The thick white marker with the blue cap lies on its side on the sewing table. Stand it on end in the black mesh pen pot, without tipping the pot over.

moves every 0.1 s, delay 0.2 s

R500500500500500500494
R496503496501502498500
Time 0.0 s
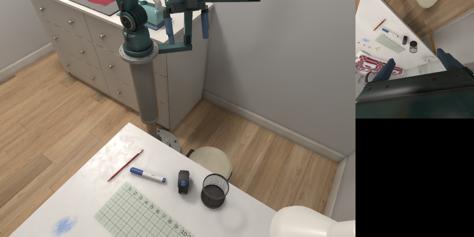C551 R509604410513586451588512545110

R491509489503506495488
R484516481505511491500
R480521476506514489500
R476524472507516487494
R475526470508518487500
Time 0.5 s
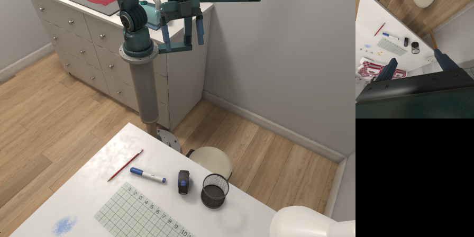C551 R504608404515587454593503536098

R474528469509519486494
R472531467510521486500
R470534464511522485494
R470536463512523485500
R470537463513524485494
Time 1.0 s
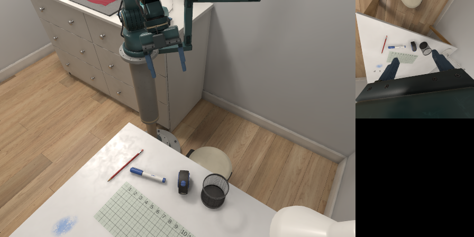C551 R491622389522589461597477503080

R470538464513525486500
R471539464513525487494
R472540465514526487500
R473541466515527488494
R474543467516528488500
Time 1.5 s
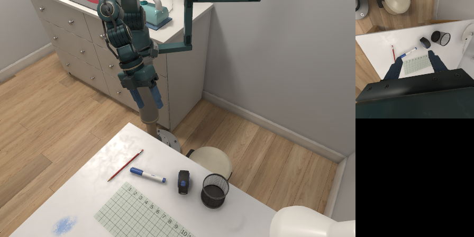C551 R477641371531590470580459457068

R475544468516529488494
R476546469517531488500
R478547471519533489494
R482547474520534489500
R486546478520535490500
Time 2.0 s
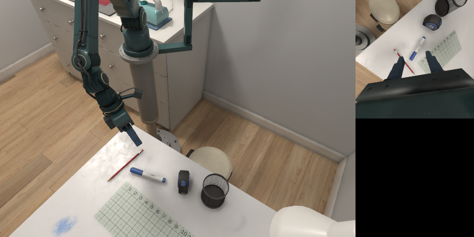C551 R464663355537590479538464415050

R490543483518534491500
R495538488517532493500
R498529493513525495500
R500521496510519496500
R501511498505511498500
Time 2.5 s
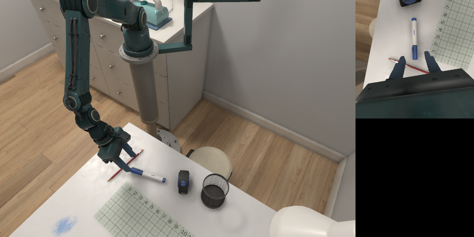C551 R458685346542590485480493402050

hold
hold
hold
R501507501
R503514502
R505518501
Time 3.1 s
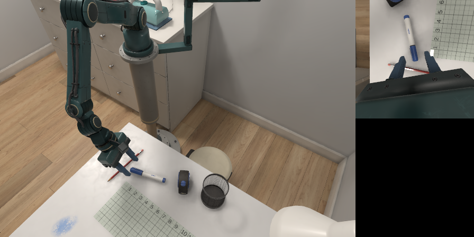C551 R459689346542590485467500405050

R505516500
R504512499
R502508499
hold
hold
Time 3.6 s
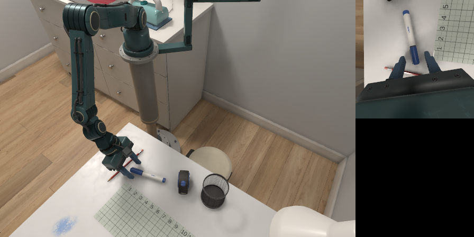C551 R460696346542590486468500405050

hold
R500500500500500500460
R501500500500500500460
R501500500500500500460
R500500500500500500465
hold
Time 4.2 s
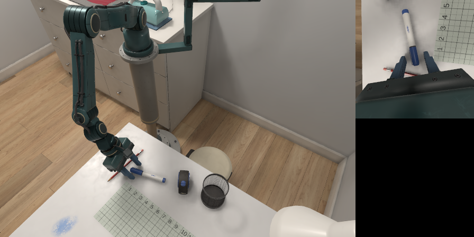C551 R461697346542590485468500405035

hold
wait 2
R501492500
R502482499498498501500
R504470497492493504500
R507464496486487507500
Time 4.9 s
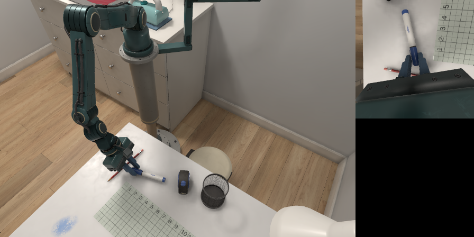C551 R461695346542590485468500405019

R513458493481481510500
R517456490478478513500
R523456488476476515500
R527458487477477517500
R532460485478477518500
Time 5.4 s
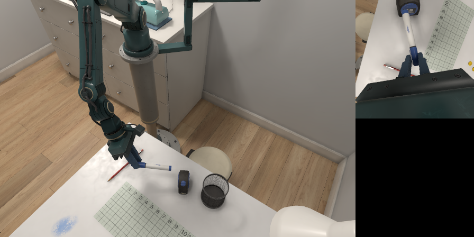C551 R466676342534589470497469405019

R535461484479477520500
R538465483480477521500
R541467482480478523500
R544470481481479524500
R545472481482480525500
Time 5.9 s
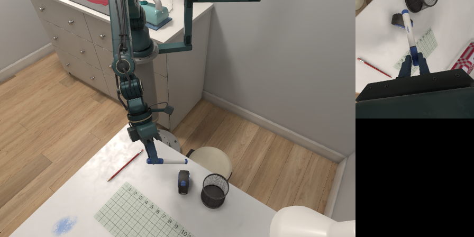C551 R483657334520584449547446430019

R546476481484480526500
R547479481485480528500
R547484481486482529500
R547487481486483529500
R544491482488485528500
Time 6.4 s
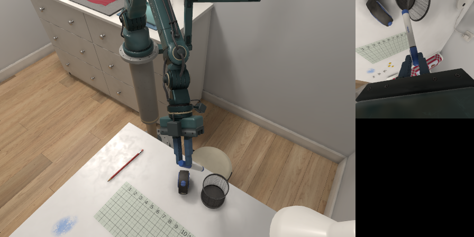C551 R506644325505573431588463468019

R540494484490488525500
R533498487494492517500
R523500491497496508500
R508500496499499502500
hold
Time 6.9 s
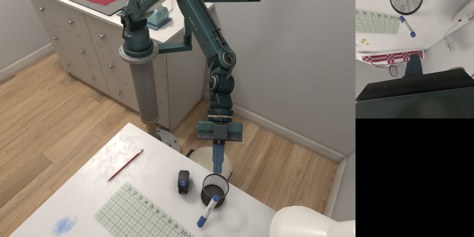C551 R526641316494561421600499491000

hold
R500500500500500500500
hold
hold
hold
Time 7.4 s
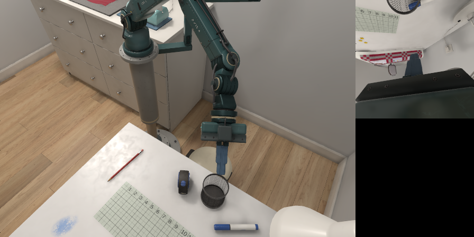C551 R527641316494560420600500492000

R500503501501506492516
R500506502502512483531
R500510503503520474500
R501513504504525468534
R501515505505529464500
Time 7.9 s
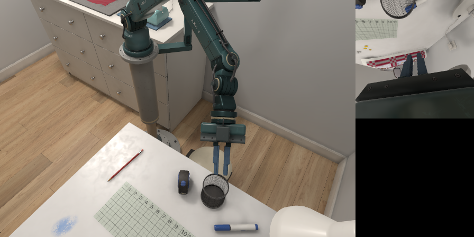C551 R527642316494562422597485481023

R501515505505532462517
R500515505506534463500
R501516504506535463515
R500516504506535464500
R501517504506536465516
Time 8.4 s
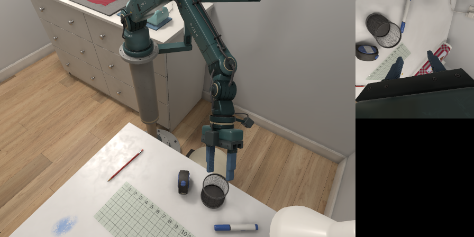C551 R527649319496571430550440437074

R501517504507537466500
R501517504507538467516
R501517504507539467500
R501518504508540468500
R501519504509540470500
